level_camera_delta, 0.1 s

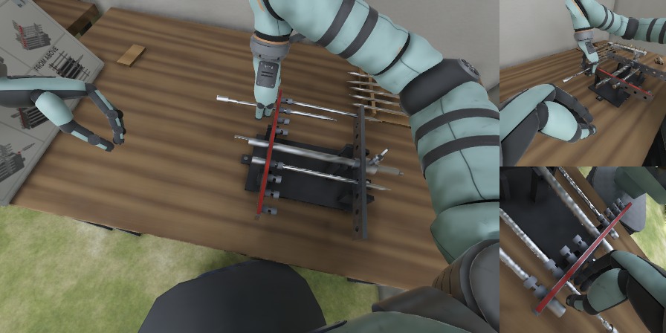R 59 332 321, 6 93 37, -17 37 -91, 16, tips 13 25 105, 18 54 106, 4 54 106. L -180 252 163, 52 72 -46, -56 -12 -82, 3, tips 13 -32 105, 18 -47 105, 3 -47 105. Base. Camera 412, 7 89 45, 100 -7 0

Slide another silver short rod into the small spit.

R500498500500500500499t500500500i500501500m500500500 L502501504500500500501t501500500i500500501m500501500 B500500500
